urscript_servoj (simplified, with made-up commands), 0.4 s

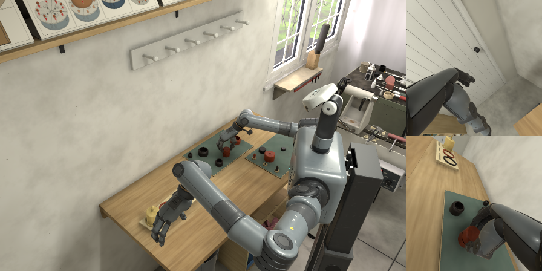R joints -16 50 13 106 70 -62 -30, 450 -476 935, -1 -1 -100, 90 44 -1, 34, tips 16 22 123, 26 72 124, 6 71 124, -14 43 56. L joints 76 96 -59 113 -108 97 -92, 505 340 1231, 0 -1 -100, -56 -83 1, 96, tips 17 13 122, 29 -106 123, 6 -107 125, -18 -107 121. Torso joints 774. Camera 237 1042 2169, 18 -78 -60, -97 -24 2
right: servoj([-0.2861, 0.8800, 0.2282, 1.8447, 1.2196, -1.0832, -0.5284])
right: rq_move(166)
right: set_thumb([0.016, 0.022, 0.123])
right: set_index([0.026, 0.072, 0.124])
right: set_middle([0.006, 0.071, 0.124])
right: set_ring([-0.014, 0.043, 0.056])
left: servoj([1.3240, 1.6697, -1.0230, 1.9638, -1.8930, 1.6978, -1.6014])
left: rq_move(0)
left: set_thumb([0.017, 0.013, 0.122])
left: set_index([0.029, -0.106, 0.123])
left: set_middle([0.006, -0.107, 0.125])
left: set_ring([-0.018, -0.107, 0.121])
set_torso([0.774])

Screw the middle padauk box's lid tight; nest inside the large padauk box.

right: servoj([-0.2773, 0.5224, 0.1477, 1.9915, 0.2371, -1.1896, 0.5495])
right: rq_move(205)
right: set_thumb([0.021, 0.057, 0.110])
right: set_index([0.024, 0.052, 0.119])
right: set_middle([0.006, 0.055, 0.118])
right: set_ring([-0.013, 0.043, 0.057])
left: servoj([1.3259, 1.6628, -1.0235, 1.9595, -1.8961, 1.7012, -1.6011])
